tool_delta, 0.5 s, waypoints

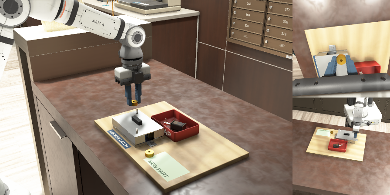R -51 466 1028, 0 100 0, 86 0 51, 23. Camera 560, -1 40 91, 100 2 0

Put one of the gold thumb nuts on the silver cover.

R483503505500500500477
